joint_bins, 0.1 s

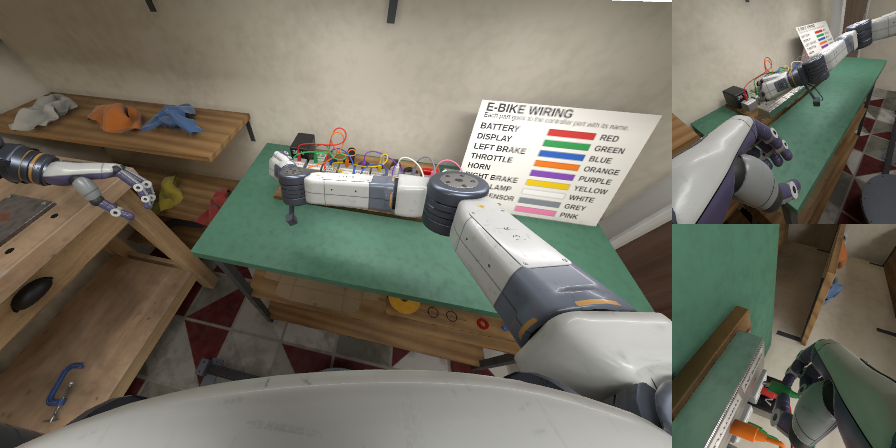R joints 74 4 -92 76 5 -56 11, 701 98 91, 82 -35 -44, 39 92 0, 0, tips 18 35 106, 19 56 108, 6 45 63, -10 42 56, -22 41 51. L joints 76 79 -75 78 142 -84 -45, 466 406 180, -33 -44 -83, -63 76 -15, 24, tips 15 -28 124, 21 -66 125, 4 -66 125, -12 -67 122, -27 -69 109. Torso joints 674. Base. Camera 125 -4 538, 61 -3 -79, -5 -100 0

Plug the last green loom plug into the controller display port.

122 131 131 129 114 133 140 0 128 128 128 128 128 128 128 128 128 128 128 128 128 128 128 128 128 128 128 128 128 128 62 128 128 128 128 128 128 128 128 128 128 128 128 128 128 128 128 128 128 128
